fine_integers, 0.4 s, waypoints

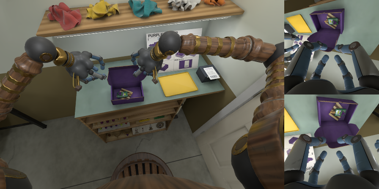R 614 -67 1124, 44 33 -84, 52 67 53, 58, tips 0 -39 179, 39 0 178, 0 39 179, -39 0 179. L 596 159 1140, 38 -39 -84, -54 64 -55, 36, tips 0 29 178, 33 0 177, 0 -27 177, -28 0 177. Base. Head -7 57. Camera 106 -11 1644, 53 -7 -84, -13 -99 0
61384,-6668,112355,9422,25788,6862,5790,0,-3894,17861,3898,20,17849,0,3857,17893,-3858,24,17875,59635,15877,113980,-9778,26313,-7686,3627,0,2875,17756,3318,-9,17736,37,-2712,17715,-2768,-14,17713,0,0,0,-1280,9984

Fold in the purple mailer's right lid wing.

61781,-13514,111325,9184,27242,11261,5819,0,-3898,17796,3817,26,17840,2,3843,17894,-3794,-29,17826,59710,15335,113892,-9749,26213,-7429,4342,0,3136,17855,3128,-8,17928,37,-3158,17866,-3188,71,17882,-3,44,-3,-1271,9983
